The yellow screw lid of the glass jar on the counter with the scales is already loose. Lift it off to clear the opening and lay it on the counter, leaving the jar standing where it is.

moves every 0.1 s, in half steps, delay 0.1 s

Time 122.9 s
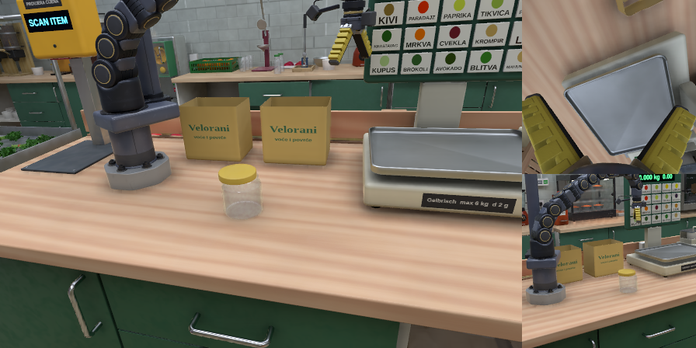C525 R547520437499600500570501572089e501460441

hold
R492502496
R480504487
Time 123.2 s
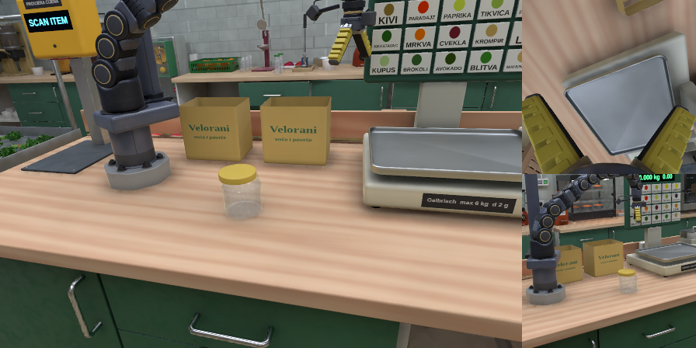C525 R547520437499600500570501572089e501460441

R463508477
R445510468
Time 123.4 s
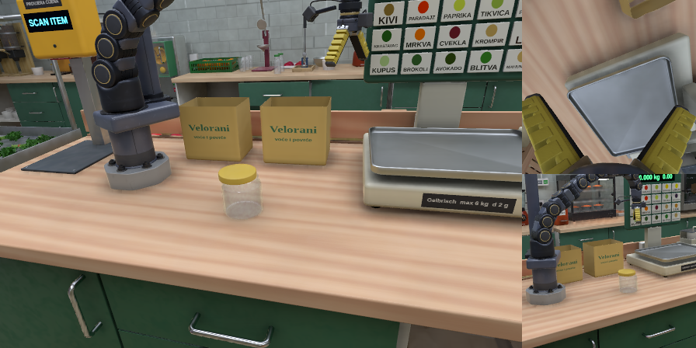C525 R544521435499600500570501572089e499459441

R431512460
R422516451
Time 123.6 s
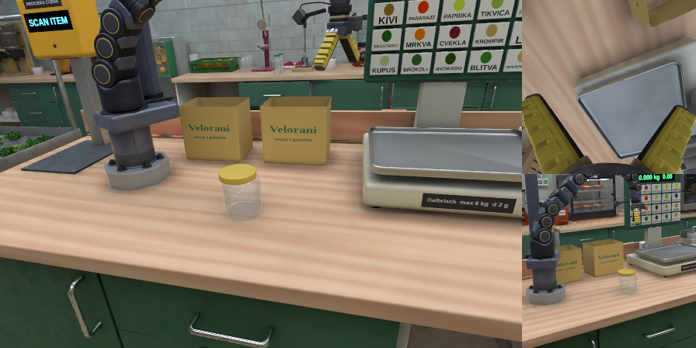C525 R537522431499600500570500572089e495455440

R414518449
R414518449498502500500
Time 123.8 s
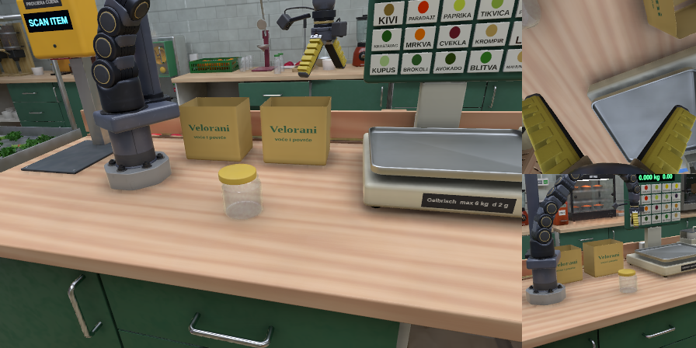C525 R528524426500600500569500572089e489451438

R418522451
R418522451
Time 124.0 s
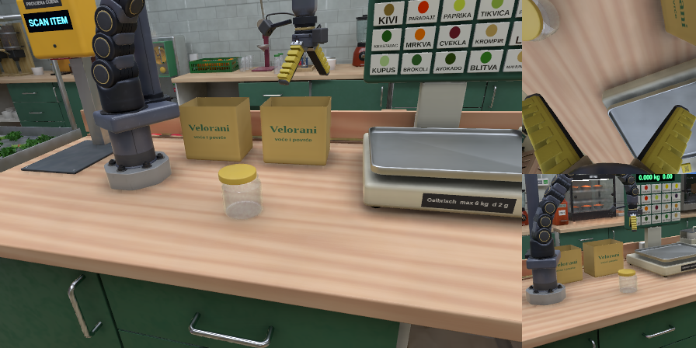C525 R519526421500600500570500571089e483448435

R416526449
R416528451
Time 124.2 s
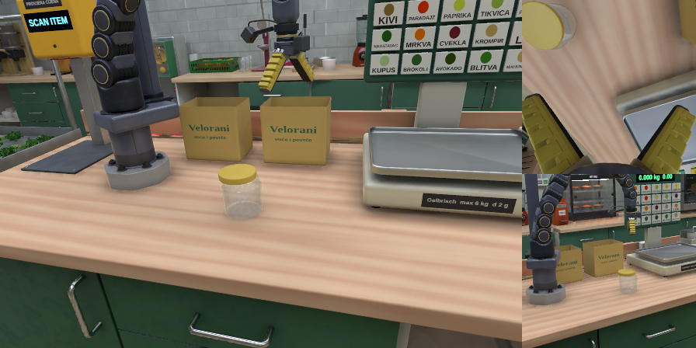C525 R509529415500600500570500571089e477447431

R419532453500500502500
R421536453
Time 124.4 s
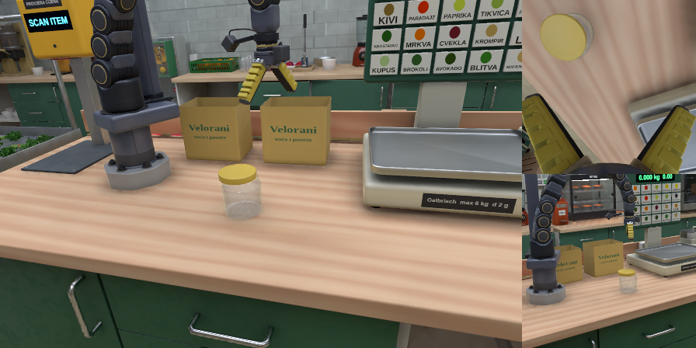C525 R500532410500600500570500572089e472447426

R429542460
R441546466
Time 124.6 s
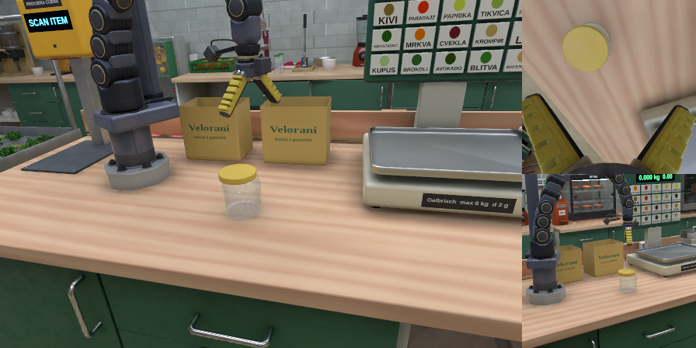C525 R492537405500600500570500572089e467448421

R459544477
R478536487
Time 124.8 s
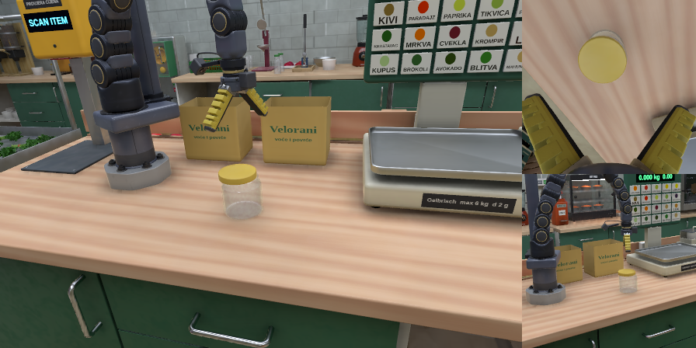C525 R486542402500600500570500572089e465450417

R490524496
R498510498
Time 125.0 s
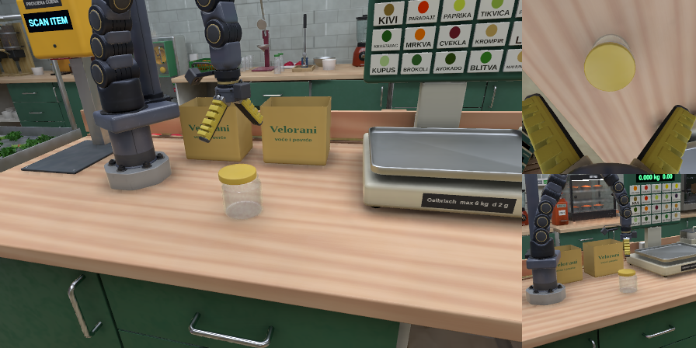C525 R484546401499600500570500572089e465453414

hold
hold
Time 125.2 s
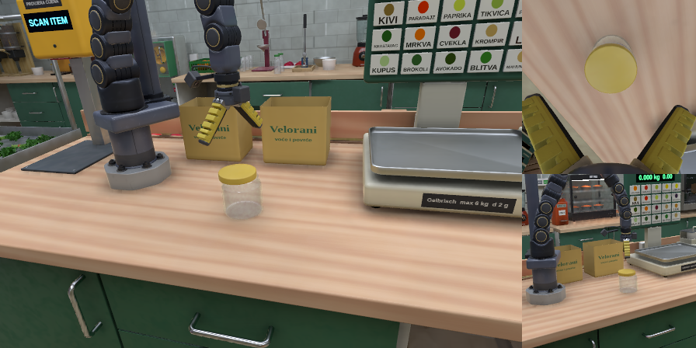C525 R484546401499600500570501572089e465453414

R500500500
R500510500
R502524502
R502540502
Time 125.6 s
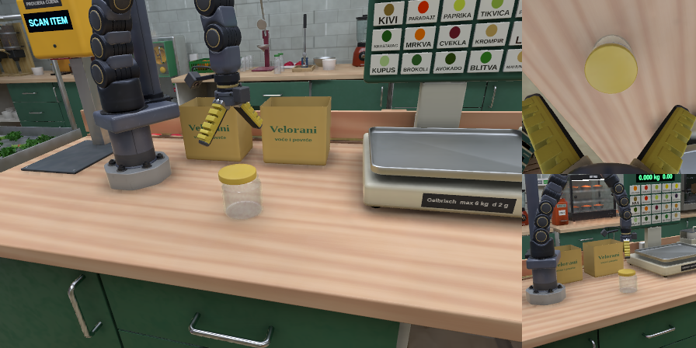C525 R484547401500600500570501572089e465454413

R500552502
R500552500
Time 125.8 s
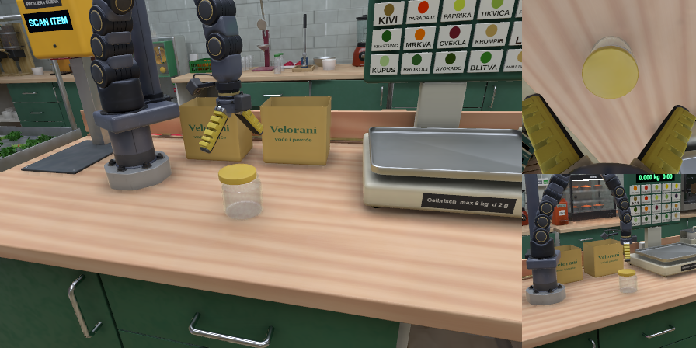C525 R484551401499600500570501572089e467457412

R500546500
R500536500
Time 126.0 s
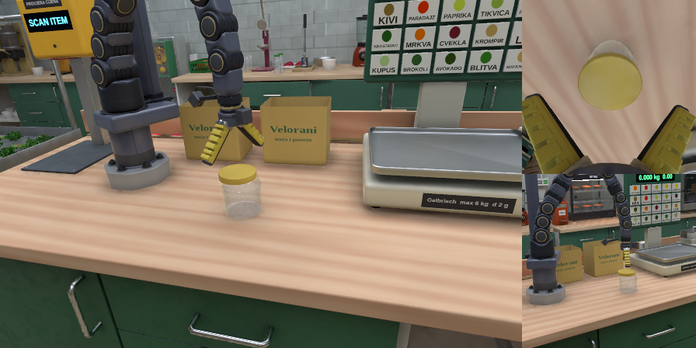C525 R484559401499600500570501572089e471464410

R500526500
R500512500
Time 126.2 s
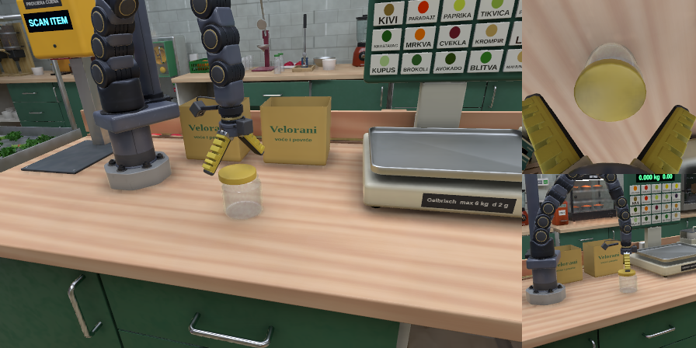C525 R484562401499600500570501572089e472465410

hold
R500500500
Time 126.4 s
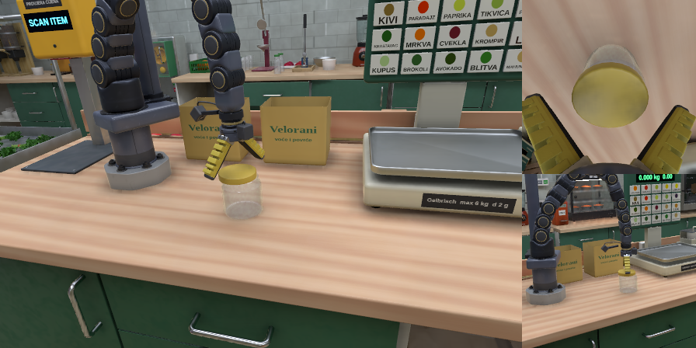C525 R484563401499600500570500572089e472467409

hold
R500500500500500500460
R500500500500500500460
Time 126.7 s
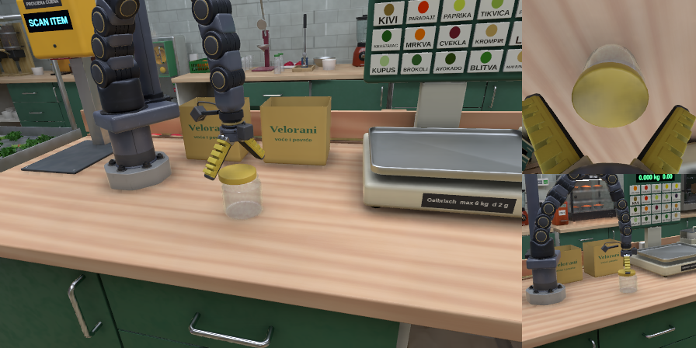C525 R484563401499600500570500572089e472467409

R500500500500500500460
R500500500500500500460
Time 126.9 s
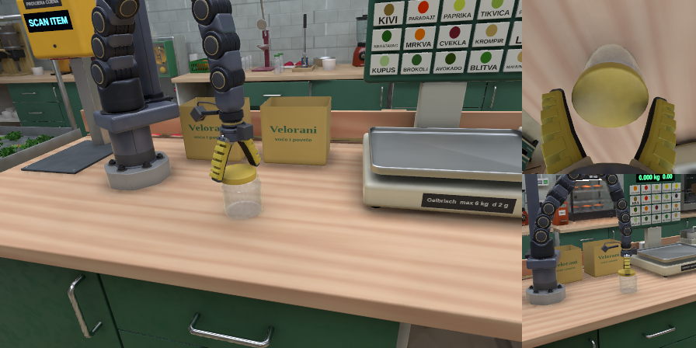C525 R484563401499600500570500572063e472467409

R500502500500500500490
R500502500500500500490
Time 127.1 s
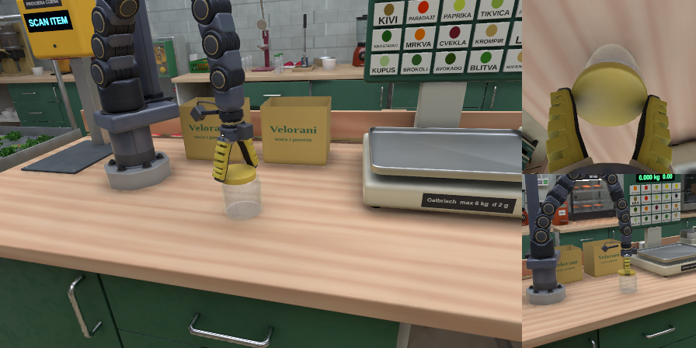C525 R484563401500600500570500572062e472467409

R500500500500500500490
R500488500500500500490
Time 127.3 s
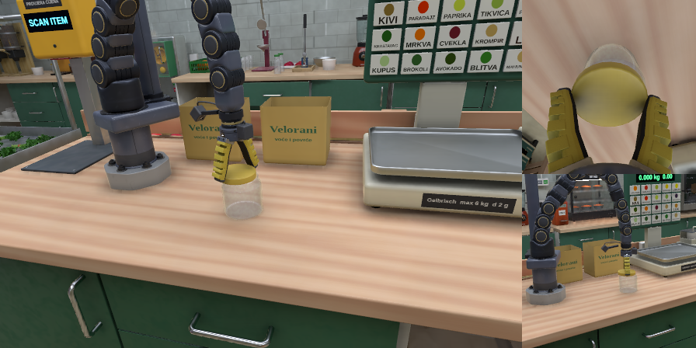C525 R484563401500600500570500572062e472467409

R502476498500500500490
R516464489500500500490
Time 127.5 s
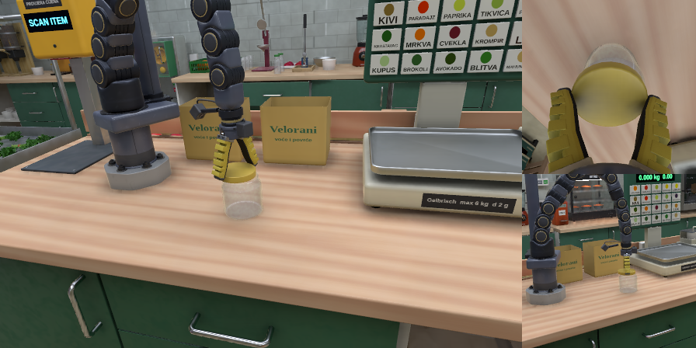C525 R484561401500600500570500572061e472466409

R533460477500500500490
R553468462
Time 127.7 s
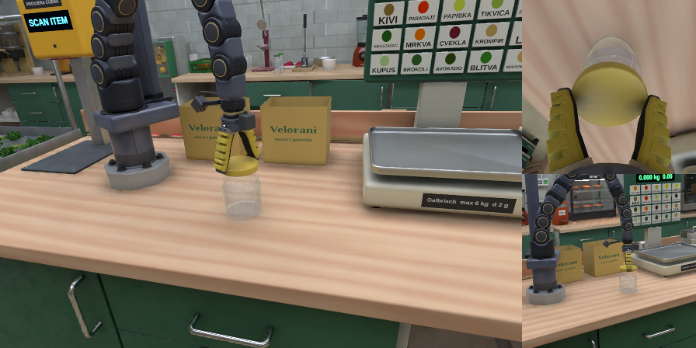C525 R487557399500600500570500572061e471463410

R570482448
R578494441
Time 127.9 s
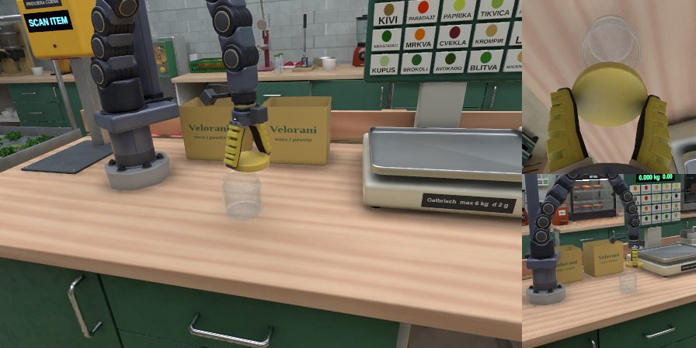C525 R495554392499600500570500571061e474462407

R578506441
R576520442
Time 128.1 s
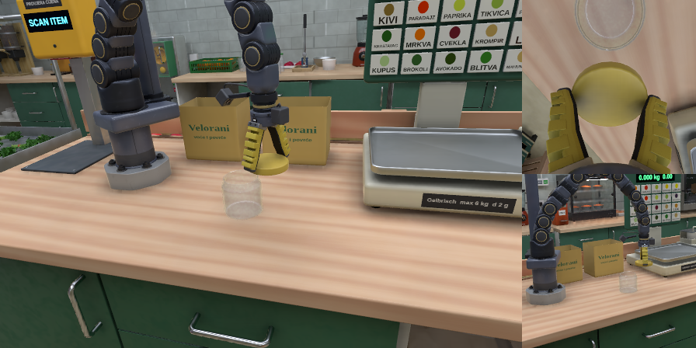C525 R502554387499600500570501571061e477464405

R570536446
R559556456500498500500
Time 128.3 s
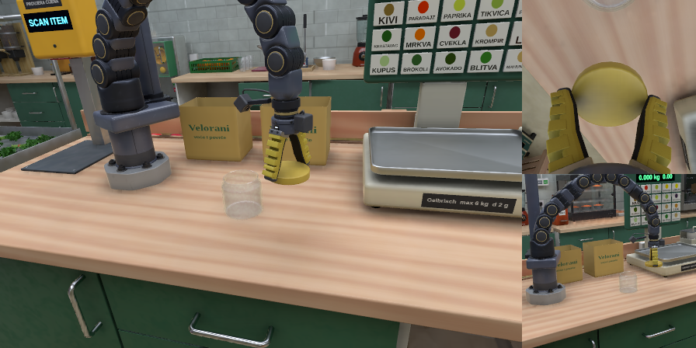C525 R510557381499600500570501571061e482469401

R547572464
R531576477
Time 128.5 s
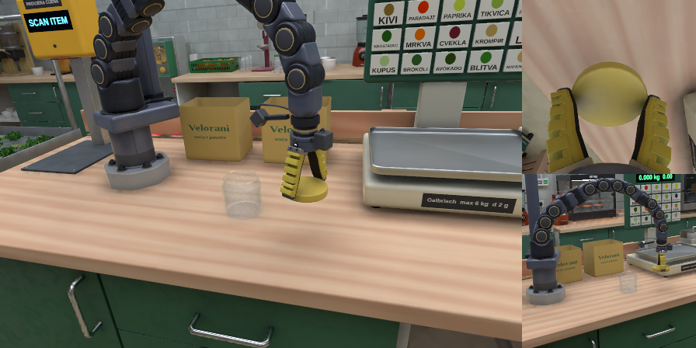C525 R517565375499600500570501572061e489483397

R516574487
R508556494
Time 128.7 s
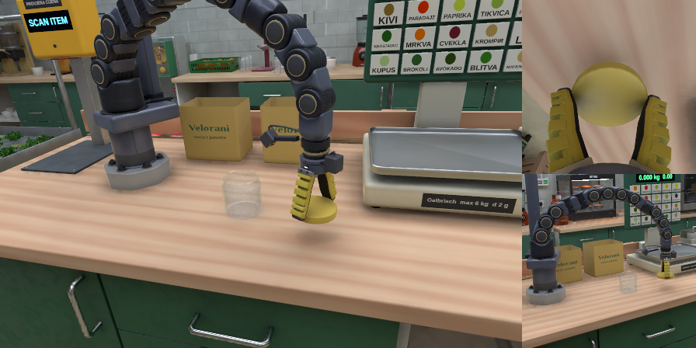C525 R519572374499600500570501572061e491487396

R502540498
R500520500
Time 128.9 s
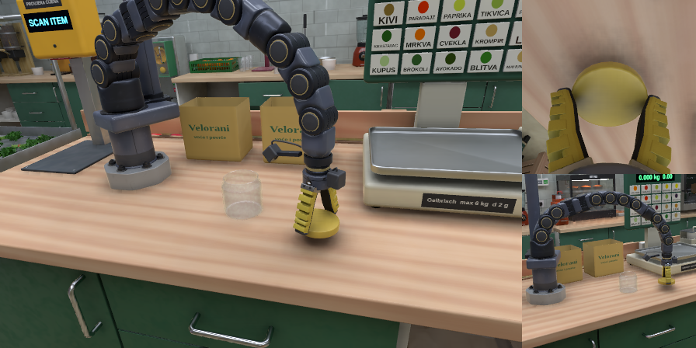C525 R519578373499600500570501572061e492495395

hold
hold
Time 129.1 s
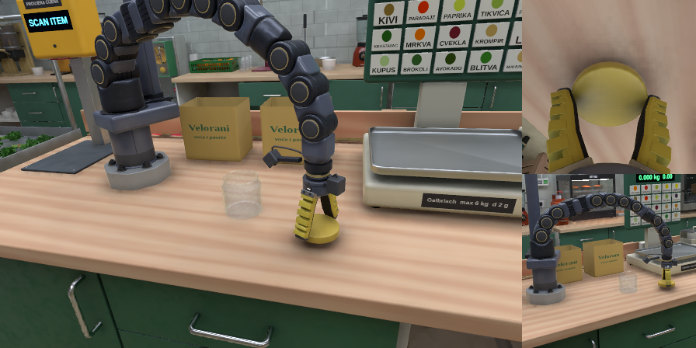C525 R519579373499600500570501572061e492495395

R500510502
R500518502
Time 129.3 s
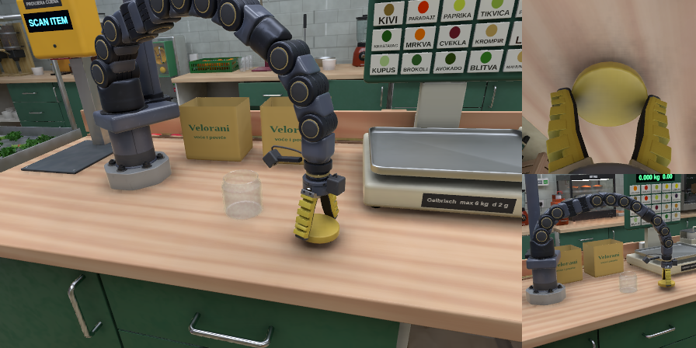C525 R519579373499600500570501572061e492495395

R500518500
R498516500
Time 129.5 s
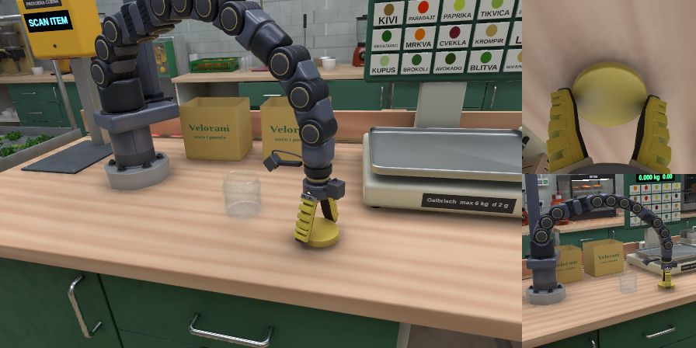C525 R520581373499600500570501572061e493497394

R498510500
hold
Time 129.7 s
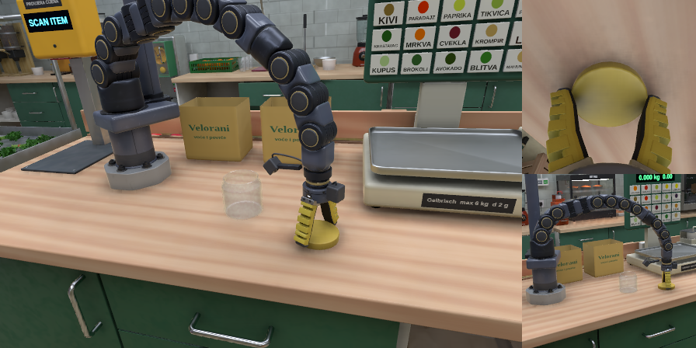C525 R519582373500600500569500572061e493498394

hold
R500504500500500500532
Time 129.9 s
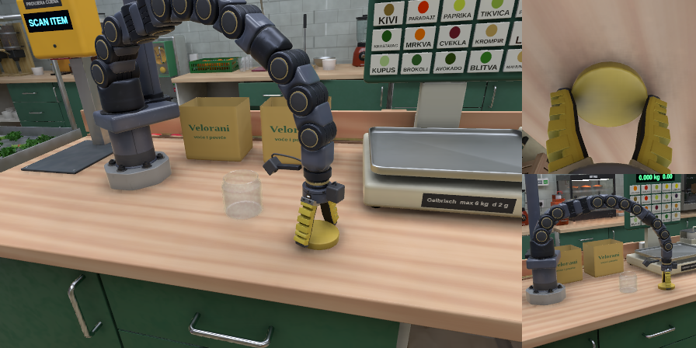C525 R519582373500600500569500572061e493498394

hold
hold
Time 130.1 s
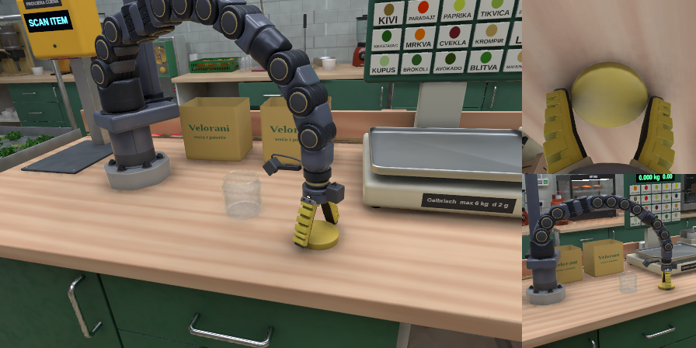C525 R520583373500600500569500572075e492498394

hold
R498492500
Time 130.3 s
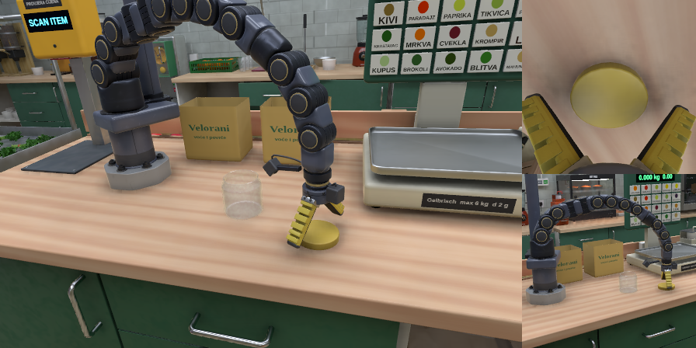C525 R519583373500600500569500572088e493498394

R500476500
R500452500
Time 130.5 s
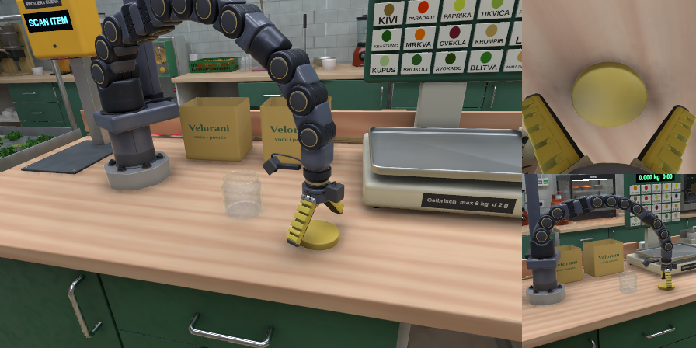C525 R519581373500600500569500572088e492496394

R500430500
R500416500
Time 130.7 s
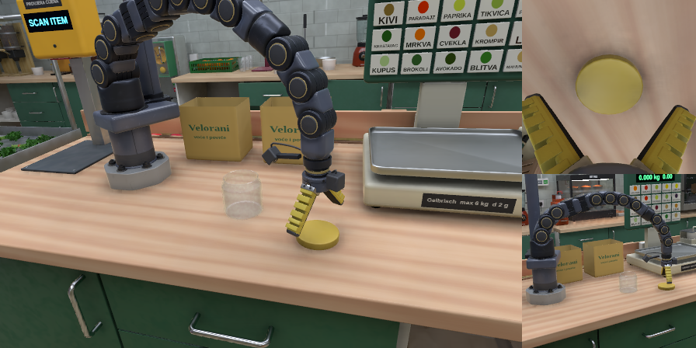C525 R519575373500600500569500572088e492494395

R500412500
R502422498
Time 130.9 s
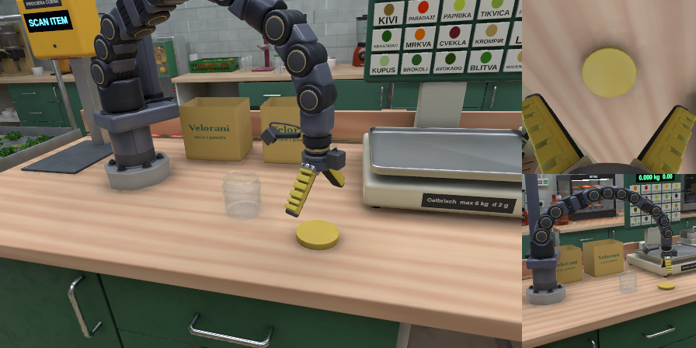C525 R519563373500600500570500572088e489482396

R502446500
R502466500
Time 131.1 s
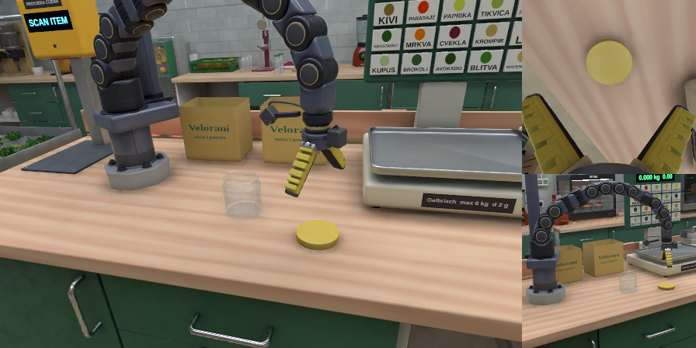C525 R519558373500600500570500572088e489480397

R500486500
hold
